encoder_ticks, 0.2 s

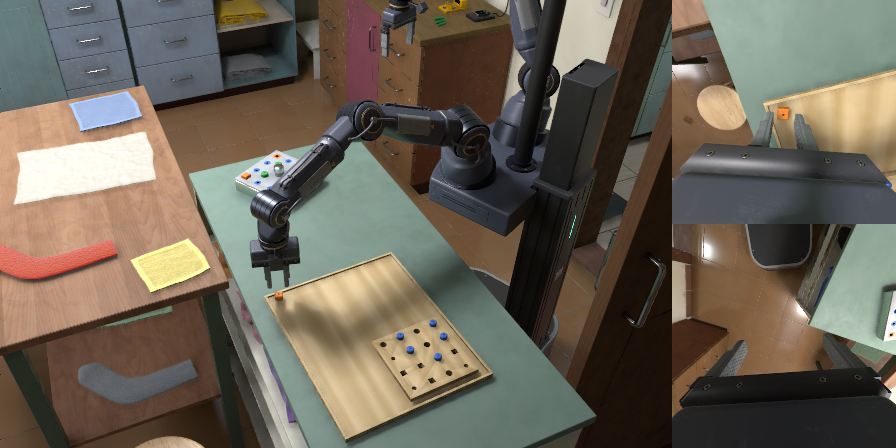R joints -33 32 5 75 -19 86 41, 446 -1 309, 0 0 -100, 0 100 0, 110. L joints 66 51 -39 41 29 75 49, 163 800 65, 0 -1 -100, -65 -76 1, 30. Torso joints 562. Base. Camera -691 1522 1157, 52 -57 -64, -74 -67 -1
1674,2412,2108,2905,1837,3024,2516,110,2800,2623,1606,2519,2382,2900,2603,30,562,0,0,2048

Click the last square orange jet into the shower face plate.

1674,2412,2108,2905,1837,3024,2516,110,2807,2629,1610,2520,2386,2887,2597,30,562,0,0,2048
